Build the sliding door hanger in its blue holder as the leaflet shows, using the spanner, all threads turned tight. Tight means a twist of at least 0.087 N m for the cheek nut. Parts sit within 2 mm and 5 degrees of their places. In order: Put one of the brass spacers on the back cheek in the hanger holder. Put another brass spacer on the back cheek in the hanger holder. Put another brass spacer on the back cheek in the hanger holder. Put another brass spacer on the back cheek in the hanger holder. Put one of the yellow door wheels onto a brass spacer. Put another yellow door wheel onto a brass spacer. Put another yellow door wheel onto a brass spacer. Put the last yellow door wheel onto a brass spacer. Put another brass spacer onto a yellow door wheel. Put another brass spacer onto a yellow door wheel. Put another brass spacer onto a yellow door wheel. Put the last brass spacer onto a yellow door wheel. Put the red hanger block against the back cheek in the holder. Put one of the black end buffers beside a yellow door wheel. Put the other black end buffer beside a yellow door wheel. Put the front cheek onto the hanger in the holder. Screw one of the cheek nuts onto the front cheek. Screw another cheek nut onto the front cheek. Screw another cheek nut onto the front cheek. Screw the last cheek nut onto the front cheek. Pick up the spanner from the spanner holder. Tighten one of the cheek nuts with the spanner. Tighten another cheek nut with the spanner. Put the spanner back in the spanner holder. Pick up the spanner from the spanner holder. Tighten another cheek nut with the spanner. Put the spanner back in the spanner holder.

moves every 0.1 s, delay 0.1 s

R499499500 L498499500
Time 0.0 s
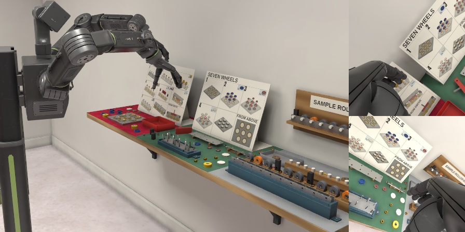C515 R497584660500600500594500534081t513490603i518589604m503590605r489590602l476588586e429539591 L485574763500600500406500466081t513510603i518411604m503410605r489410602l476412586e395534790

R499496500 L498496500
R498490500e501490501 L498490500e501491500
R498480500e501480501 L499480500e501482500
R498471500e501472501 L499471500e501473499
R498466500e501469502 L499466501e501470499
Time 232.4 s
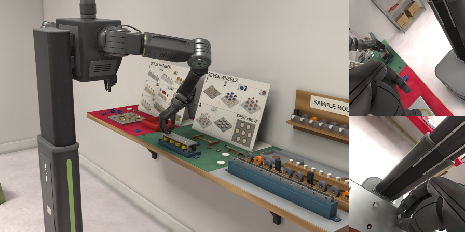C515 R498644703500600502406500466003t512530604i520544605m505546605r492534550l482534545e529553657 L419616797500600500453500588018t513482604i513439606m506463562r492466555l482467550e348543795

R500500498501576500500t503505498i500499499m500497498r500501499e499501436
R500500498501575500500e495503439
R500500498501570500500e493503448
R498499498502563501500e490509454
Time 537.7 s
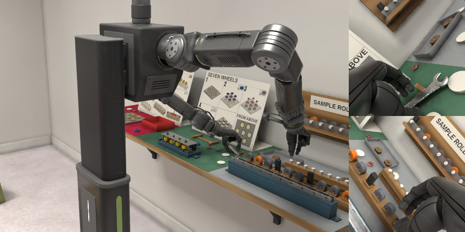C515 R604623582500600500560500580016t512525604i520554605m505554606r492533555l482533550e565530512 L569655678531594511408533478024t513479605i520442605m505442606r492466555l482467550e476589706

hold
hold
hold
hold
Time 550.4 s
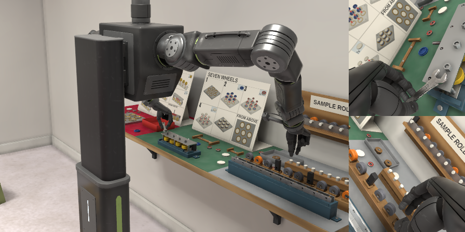C515 R603623582500600500560500580016t512525604i520554605m505554606r492533555l482533550e565531512 L494644722500600501401500488007t513471604i519451605m505451605r492465548l483468545e416550721

hold
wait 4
L500500498502501500500
L501501498504501499500
L502501497505501499500
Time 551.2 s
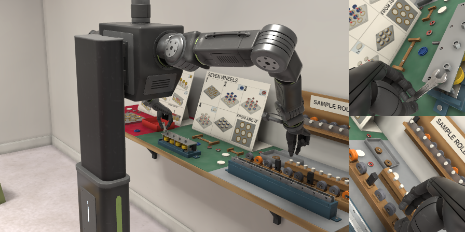C515 R603623582500600500560500580016t512525604i520554605m505554606r492533555l482533550e565531512 L494644721500600501401500489007t513471604i519451605m505451605r492465548l483468545e416550721

L502501498505501499500
L501500497
L501500497
L501500495501500500500
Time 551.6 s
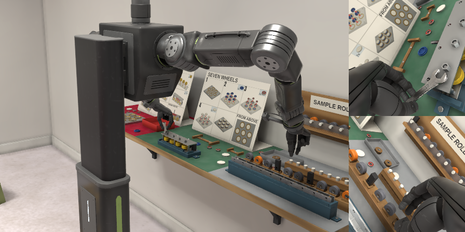C515 R603623582500600500560500580016t512525604i520554605m505554606r492533555l482533550e565531512 L495644721501600506401501490007t513471604i519451605m505451605r492465548l483468545e416551721

L501499494
L502499493
L502499493
L502500493
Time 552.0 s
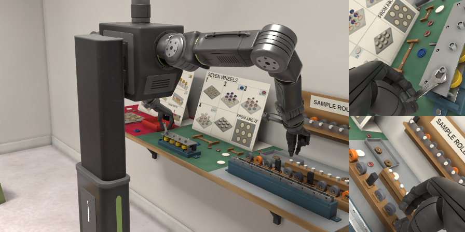C515 R603623582500600500560500580016t512525604i520554605m505554606r492533555l482533550e565531512 L496644719501600506401501490007t513471604i519451605m505451605r492465548l483468545e417551721

L502500494
L501500495
L500499497
hold
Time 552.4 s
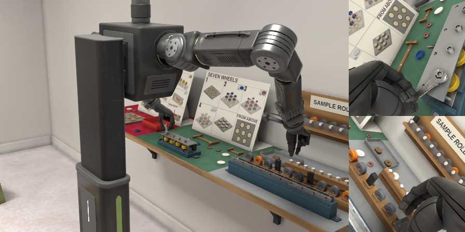C515 R603623582500600500560500580016t512525604i520554605m505554606r492533555l482533550e565531512 L496645718501600507401501490007t513471604i519451605m505451605r492465548l483468545e417552721

hold
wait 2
Le498504498
hold
Le495507496
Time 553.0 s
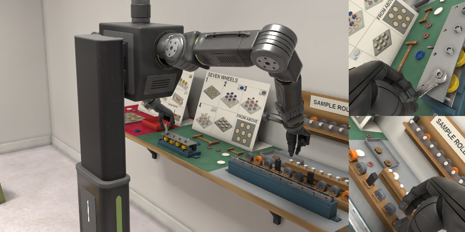C515 R603623582500600500560500580016t512525604i520554605m505554606r492533555l482533550e565531512 L496644718501600507401501490007t513471604i519451605m505451605r492465548l483468545e417552721

Le492507495
hold
Le493509494
hold
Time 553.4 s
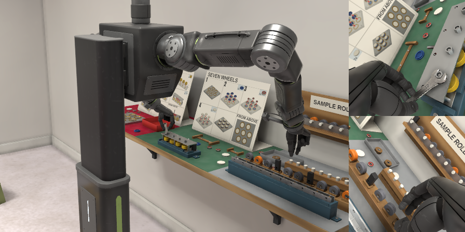C515 R603623582500600500560500580016t512525604i520554605m505554606r492533555l482533550e565530512 L496644717501600506401501490007t513471604i519451605m505451605r492465548l483468545e415554720

Le492510493
hold
L500500499500503500500
L503500500501507500500
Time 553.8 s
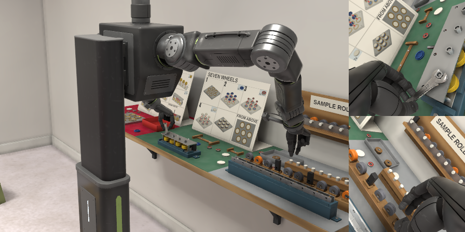C515 R603623582500600500560500580016t512525604i520554605m505554606r492533555l482533550e565531512 L496644717501600506401501490007t513471604i519451605m505451605r492465548l483468545e413556718

L506500500500513500500
L509500500500518500500
L510499500500521500500
L511499499500523499500e511504505
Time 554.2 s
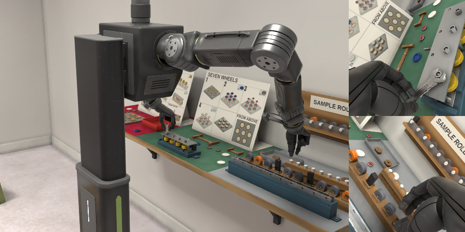C515 R603623582500600500560500580016t512525604i520554605m505554606r492533555l482533550e565531512 L498645718501600506400501500007t513471604i519451605m505451605r492465548l483468545e414557718

L512498498500524499500
L512499497500525499500
L512498496500525499500
L512499496500525500500
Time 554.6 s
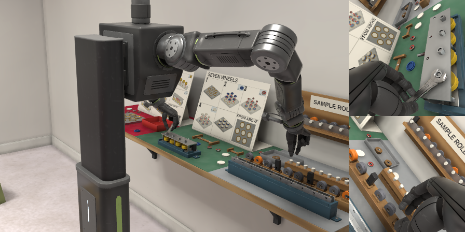C515 R603623582500600500560500580016t512525604i520554605m505554606r492533555l482533550e565531512 L501645717503600506403501524007t513471604i519452605m505451605r492465548l483468545e418558720

L512499495500525500500
L511499494500523500500
L508498494500519499500
L506498495500514499500
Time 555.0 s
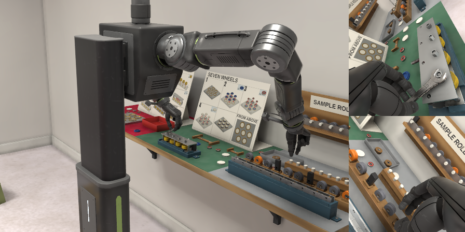C515 R603623582500600500560500580016t512525604i520554605m505554606r492533555l482533550e565530512 L505645716504600505412501548007t513471604i519452605m505451605r492465548l483468545e422562721

hold
hold
hold
hold
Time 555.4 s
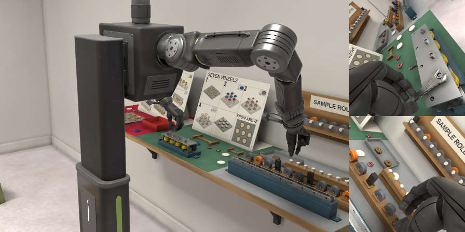C515 R603623582500600500560500580016t512525604i520554605m505554606r492533555l482533550e565530512 L507644715505600505419501558007t513471604i519452605m505451605r492465548l483468545e424563721

hold
L501499498500503500500
L502499497500507500500
L505499495500513500500
L506500494500518500500
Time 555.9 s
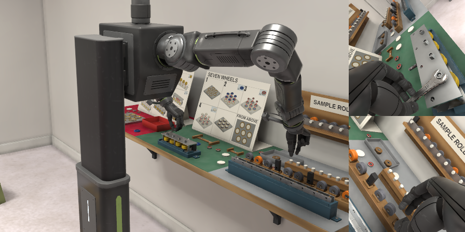C515 R603623582500600500560500580016t512525604i520554605m505554606r492533555l482533550e565530512 L507644715505600504420501561007t513471604i519452605m505451605r492465548l483468545e424564721

L506500494500517500500
L505499494500514500500
hold
hold
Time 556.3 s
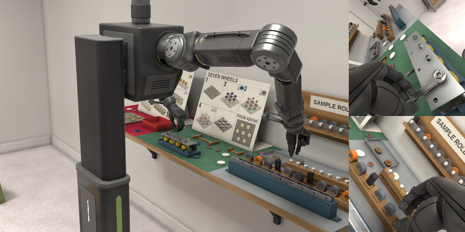C515 R603623582500600500560500580016t512525604i520554605m505554606r492533555l482533550e565530512 L509645713506600503432501573007t513471604i519452605m505451605r492465548l483468545e428566721

hold
hold
hold
L501499498500503500500
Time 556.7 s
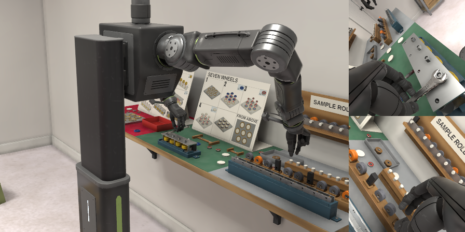C515 R603623582500600500560500580016t512525604i520554605m505554606r492533555l482533550e565530512 L509644713506600503435501576007t513471605i519452605m505452605r492465548l483468545e429567721

L501499497500505500500
L502499496500507500500
L502500496500507500500
hold
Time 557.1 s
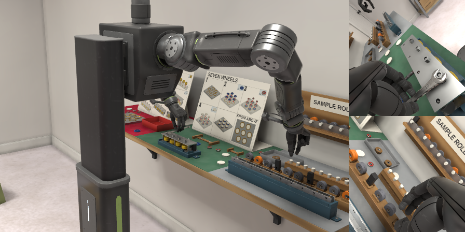C515 R603623582500600500560500580016t512525604i520554605m505554606r492533555l482533550e565530512 L509644712506600503438501579007t513472605i519452605m505452605r492465548l483468545e429567721

L501500498500503500500
L500499498
hold
hold
L498499501500494500500
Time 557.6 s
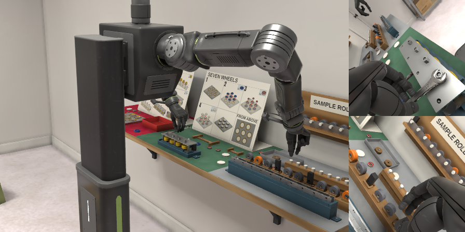C515 R603623582500600500560500580016t512525604i520554605m505554606r492533555l482533550e565530512 L510645712506600503441501581007t513472605i519452605m505452605r492465548l483468545e431568721

L496499503500490500500
L497499504500489500500
L499499504
L501499506
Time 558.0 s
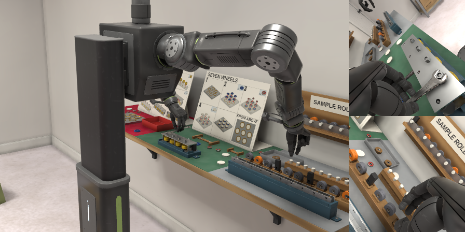C515 R603623582500600500560500580016t512525604i520554605m505554606r492533555l482533550e565530512 L509644712506600503436501577007t513471604i519452605m505451605r492465548l483468545e429567721

L503499507
L504499509
L505497509
L504494507
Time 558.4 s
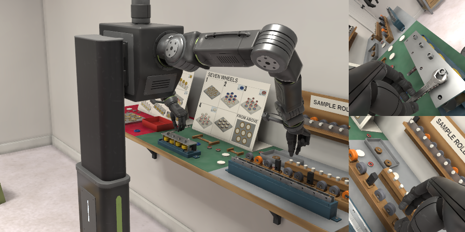C515 R604623582500600500560500580016t512525604i520554605m505554606r492533555l482533550e565530512 L510644714506600503433501575007t513471604i519452605m505451605r492465548l483468545e429567721

L503491503500499500500
L507489497500495500500
L513489492500491500500
L523493486500484500500
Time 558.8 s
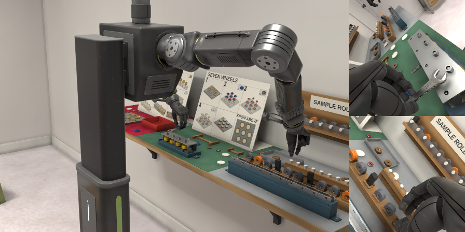C515 R603623582500600500560500580016t512525604i520554605m505554606r492533555l482533550e565530512 L512642716505600503432501574007t513471604i519452605m505451605r492465548l483468545e430567722

L532498481500478500500
L540503475499472501500
L547506471499467501500
L553508467499463500500
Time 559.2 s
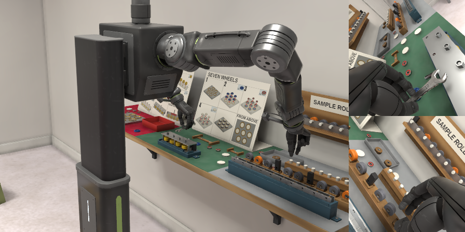C515 R603623582500600500560500580016t512525604i520554605m505554606r492533555l482533550e565530512 L520642711503600504419500559007t513471604i519452605m505451605r492465548l483468545e433568722

L558509464499460499500
L562509463498458499500
L564509463498456498500
L564509463498455498500e555555461
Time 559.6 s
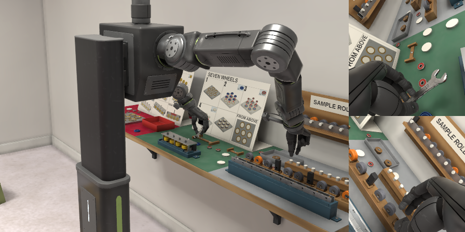C515 R604623582500600500560500580016t512525604i520554605m505554606r492533555l482533550e565530512 L536645701500600503403499524007t513471604i519452605m505451605r492465548l483468545e444578719

L563509464499454498500e560552453
L561509464499455498500e564545447
L558509466500457499500
L550510469500463499500
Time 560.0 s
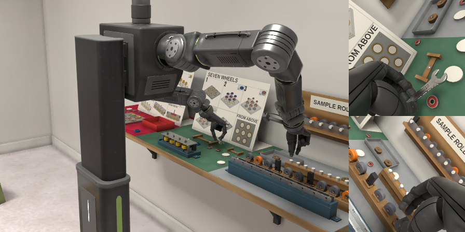C515 R604623582500600500560500580016t512525604i520554605m505554606r492533555l482533550e565530512 L555648690499600501402499478007t513471604i519452605m505451605r492465548l483468545e461594706

L541511474501470499500
L527513482501479499500
L516513489501487499500
L506510495
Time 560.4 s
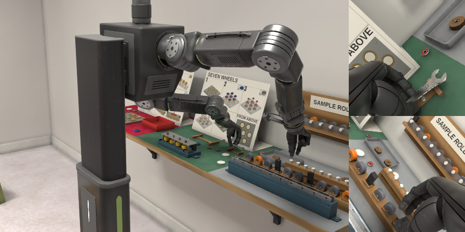C515 R604624581500600500560500580016t512525604i520554605m505554606r492533555l482533550e565530512 L570651681500600500416500446007t513471604i519452605m505451605r492465548l483468545e477601691

hold
hold
L499501500
hold
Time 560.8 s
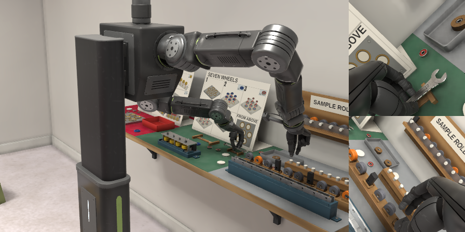C515 R604623582500600500560500580016t512525604i520554605m505554606r492533555l482533550e565531512 L571654680500600501419501441007t513471604i519452605m505451605r492465548l483468545e479602687

hold
L499502500
L499504500501499501500
L499505500
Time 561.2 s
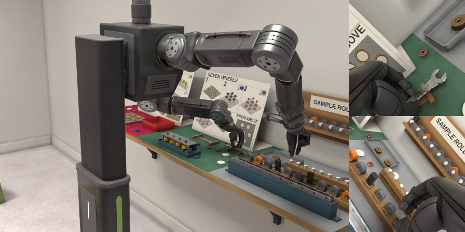C515 R604624582500600500560500580016t512525604i520554605m505554606r492533555l482533550e565530512 L572655680500600501419501441007t513471604i519452605m505451605r492465548l483468545e479602687

L499505500
L499504500
L498503500
hold
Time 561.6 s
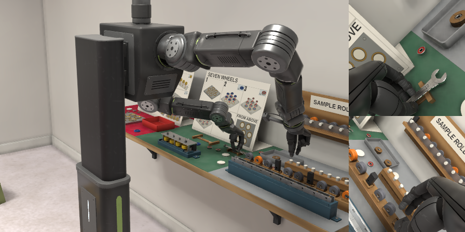C515 R604624582500600500560500580016t512525604i520554605m505554606r492533555l482533550e565530512 L572656680499600502419500441007t513471604i519452605m505451605r492465548l483468545e480603686

hold
L499500501
hold
hold
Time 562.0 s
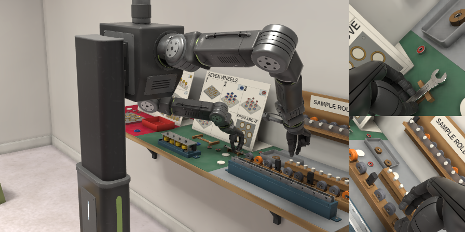C515 R604623582500600500560500580016t512525604i520554605m505554606r492533555l482533550e565530512 L571657680499600502419500441007t513471604i519452605m505451605r492465548l483468545e480603686

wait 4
L498500501
hold
hold
hold
L498499500t501494498i500503499m500502499
L498498500t500498500i500501500m500501500
Lt500501500i500499500m500499500
